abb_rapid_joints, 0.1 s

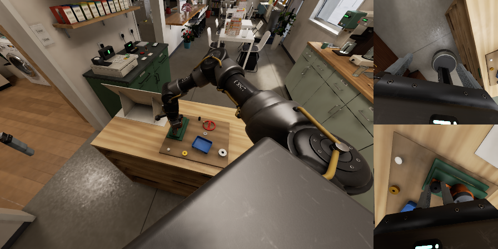R joints 92 25 -127 84 -54 5 -109, 561 -257 81, 0 0 -100, 98 -19 0, 25. L joints 120 36 -113 94 -84 23 144, 549 315 360, 0 0 -100, 0 -100 0, 110. Torso joints 868. Head -35 49. Camera 114 -44 710, 54 -37 -76, -57 -82 0
T_ROB_R: MoveAbsJ [92.2,24.6,-127.0,84.2,-54.5,5.3,-108.6], vmax, fine, tool0;
T_ROB_R: g_MoveTo 25.1;
T_ROB_L: MoveAbsJ [119.5,36.2,-113.3,93.5,-83.6,23.1,143.8], vmax, fine, tool0;
T_ROB_L: g_MoveTo 110.0;
Set_torso [868.2];
Set_head [-34.5,49.5];

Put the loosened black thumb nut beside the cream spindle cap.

T_ROB_R: MoveAbsJ [94.0,25.3,-126.1,85.9,-56.1,5.8,-106.5], vmax, fine, tool0;
T_ROB_R: g_MoveTo 0.0;
T_ROB_L: MoveAbsJ [119.5,36.3,-113.3,93.7,-83.6,23.1,143.8], vmax, fine, tool0;
